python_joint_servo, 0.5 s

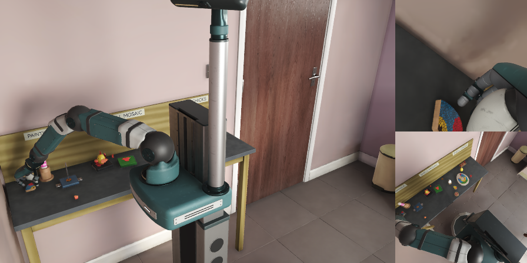R joints 59 76 58 4 -34, 436 -648 31, -20 -31 -93, 84 -55 0, 32, tips 15 14 125, 15 79 125, 6 43 74. Torso joints 719. Base. Camera 483 919 924, -49 -77 -42, -84 54 0
arm.servo_j([1.037, 1.324, 1.013, 0.068, -0.589])
arm.gripper.move(0.032)
arm.move_thumb(0.015, 0.014, 0.125)
arm.move_index(0.015, 0.079, 0.125)
arm.move_middle(0.006, 0.043, 0.074)
torso.move(0.719)
base.move(0.000, 0.000, 0.000)

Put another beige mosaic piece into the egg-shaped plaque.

arm.servo_j([1.037, 1.358, 0.988, 0.056, -0.583])
arm.move_middle(0.007, 0.043, 0.073)
